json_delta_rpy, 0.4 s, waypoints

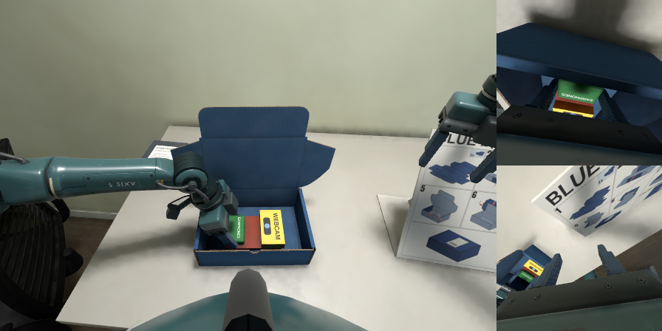R 400 -358 252, 0 0 -100, -50 -86 0, 68. L 407 38 33, 0 -34 -94, 100 0 0, 74. Base. Head 0 44. Camera 111 0 533, 72 0 -70, 0 -100 0

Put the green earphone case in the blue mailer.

{"right": {"position": {"x": -0.1, "y": 0.0, "z": 0.0}}, "left": {"position": {"x": 0.1, "y": 0.0, "z": 0.9}, "rotation": {"roll": 0.0, "pitch": -0.4, "yaw": 0.0}, "grip": 0.80}}
